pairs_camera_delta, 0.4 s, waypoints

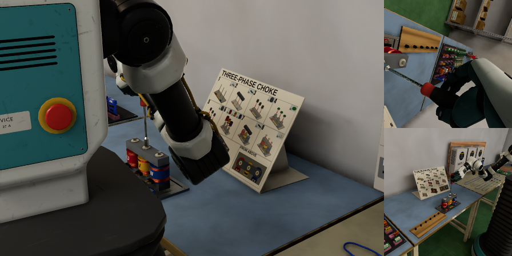R -135 -106 1380, 32 26 91, -95 12 30, 23, tips 15 24 124, 23 64 125, 5 60 125, -10 43 56, -22 42 51. Base. Camera 663, -1 -94 -35

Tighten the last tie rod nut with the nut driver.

position x=+1 y=+0 z=+1 rotation rx=+0.1 ry=+8.1 rz=+2.7 grip=-15 thumb thumb_x=-1 thumb_y=+25 thumb_z=-8 index index_x=-2 index_y=-15 index_z=-6 middle middle_x=+0 middle_y=-11 middle_z=-5 ring ring_x=+0 ring_y=+0 ring_z=+0 little little_x=+1 little_y=+0 little_z=+0 | base forward=+0 left=+0 turn_left=+0.0
